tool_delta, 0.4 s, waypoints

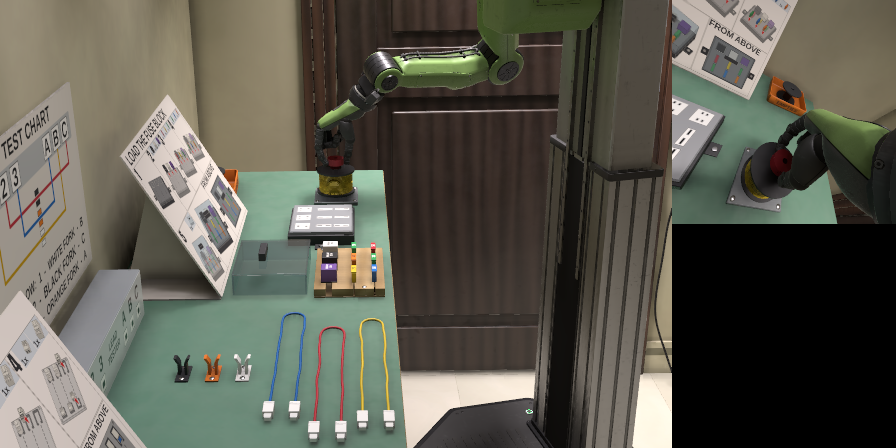R -15 634 1974, 0 100 0, -96 0 27, 14, tips 4 26 125, 26 66 125, 6 45 69, -10 42 62. Base. Camera 1527, -1 37 93, 100 2 0

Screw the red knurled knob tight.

R500500500500500500489t513503498i489497499m500500500r500500500 B500500500
